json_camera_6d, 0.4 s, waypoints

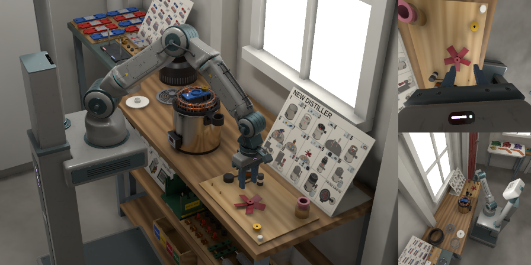R 160 163 2014, -1 84 54, -78 33 -54, 42. Base. Camera 1363, 0 -84 -55
{"arm": {"position": [0.160, 0.163, 2.014], "rotation": [0.631, 0.425, -0.649, -0.775, 0.333, -0.537], "gripper": 0.042}, "base": [0.000, 0.000, 0.000]}

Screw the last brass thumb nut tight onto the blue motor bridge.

{"arm": {"position": [0.192, 0.266, 1.967], "rotation": [0.723, 0.377, -0.579, -0.691, 0.382, -0.613], "gripper": 0.042}, "base": [0.000, 0.000, 0.000]}
